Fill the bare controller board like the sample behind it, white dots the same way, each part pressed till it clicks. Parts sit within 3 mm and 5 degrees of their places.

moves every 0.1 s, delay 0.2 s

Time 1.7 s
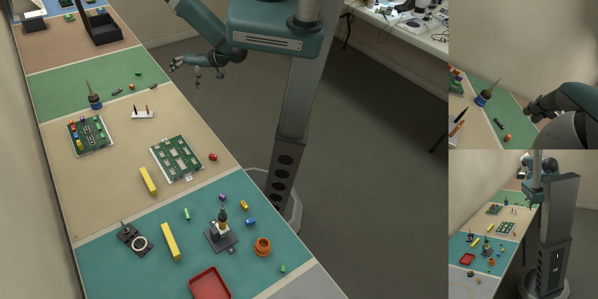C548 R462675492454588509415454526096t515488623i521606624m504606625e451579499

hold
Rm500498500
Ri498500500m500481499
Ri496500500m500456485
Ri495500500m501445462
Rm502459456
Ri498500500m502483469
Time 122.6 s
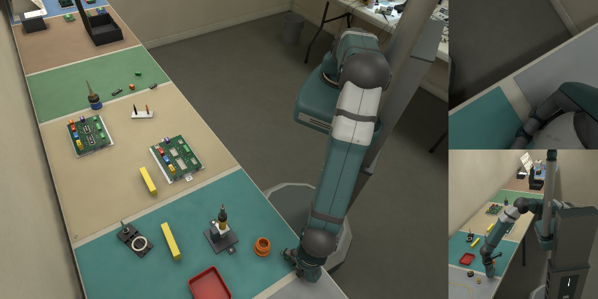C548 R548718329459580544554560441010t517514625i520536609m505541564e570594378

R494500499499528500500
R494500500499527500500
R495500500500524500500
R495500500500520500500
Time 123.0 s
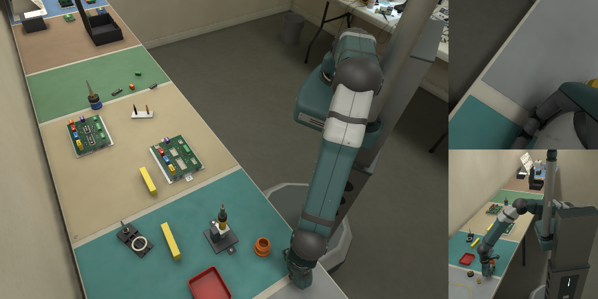C548 R546718328481580557526560424010t517513625i520536609m505541564e567596378

R497500500500514500500
R498500500500509500500
R499500501500505500500
hold
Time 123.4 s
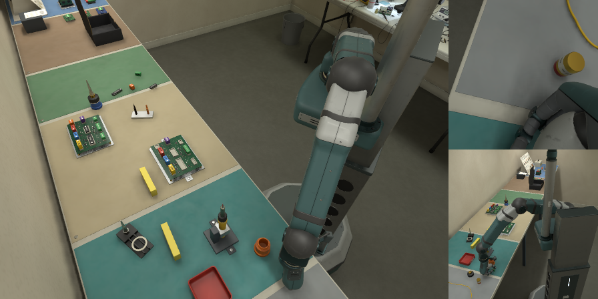C548 R545718328499580560502560420010t517513625i520536609m505541564e565597379

hold
hold
Rt502494500i500501501
hold
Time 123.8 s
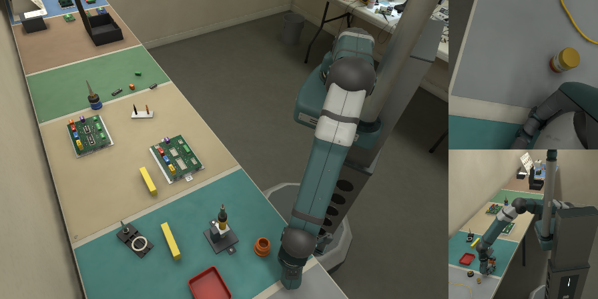C548 R544718328501580560498560420010t517513625i520536609m505541564e564597379

hold
R500500500t501495499
hold
Rt500498500
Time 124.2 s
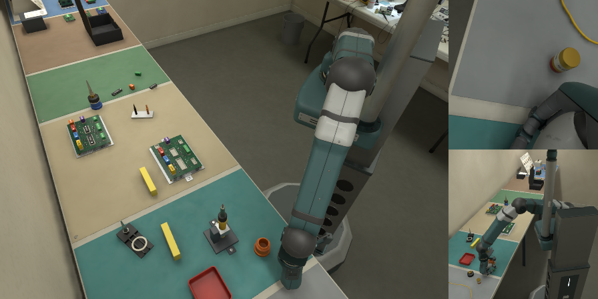C548 R544718328501580560498560420016t519508625i520537610m505541564e564597379

Rt501499501
Ri500499500
Rt499500500
Rt499499500
hold
Rt499499500
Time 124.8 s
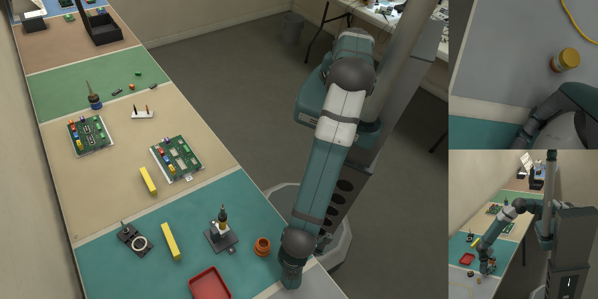C548 R544718328501580560498560420019t520505625i520536610m505541564e564597379

R500499500t496508500i498521513m501503510
R500493500t496514500i495532516
R500486500t497515500i495528512
R500481499t499506499i496519506m500501503
